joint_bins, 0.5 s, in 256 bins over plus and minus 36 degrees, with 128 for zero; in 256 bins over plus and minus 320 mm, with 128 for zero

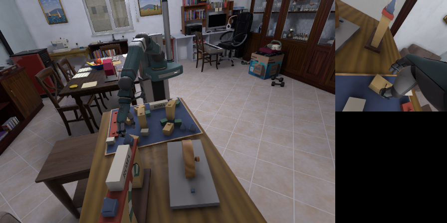R joints 41 56 65 22 14, 635 -476 90, 11 9 -99, 61 -79 0, 56, tips 15 11 124, 21 82 125, 4 83 125. Torso joints 636. Base. Camera 1312 -587 589, -76 38 -53, 49 87 -9

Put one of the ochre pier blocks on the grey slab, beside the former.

128 142 128 114 128 150 128 128 128 128 128 128 128 128 128 128 128 128 128
